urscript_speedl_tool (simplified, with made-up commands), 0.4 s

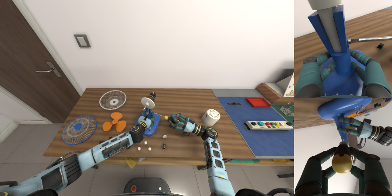R 158 541 332, -87 -3 49, -47 -25 -85, 21, tips 19 -18 131, 19 19 130, -19 5 126, -19 -4 126. L 14 612 397, 32 46 83, 89 14 -42, 28, tips 18 19 130, 19 -25 130, -19 -23 130, -19 27 131. Base. Head 0 47. Camera 681, 0 73 68, 100 0 0

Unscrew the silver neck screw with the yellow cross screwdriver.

right: speedl(in_tool([0.014, 0.030, -0.001, -0.08, -0.08, -2.05]), a=5)
right: rq_move(241)
right: set_thumb([0.000, 0.000, 0.000])
right: set_index([0.000, 0.000, 0.000])
right: set_middle([0.000, 0.000, 0.000])
right: set_ring([0.000, 0.000, 0.000])
left: speedl(in_tool([0.000, 0.000, 0.000, 0.00, 0.00, 0.00]), a=5)
left: rq_move(223)
left: set_thumb([0.000, 0.000, 0.000])
left: set_index([0.000, 0.000, 0.000])
left: set_middle([0.000, 0.000, 0.000])
left: set_ring([0.000, 0.000, 0.000])
set_base([0.000, 0.000, 0.000])
set_head([0.00, 0.00])
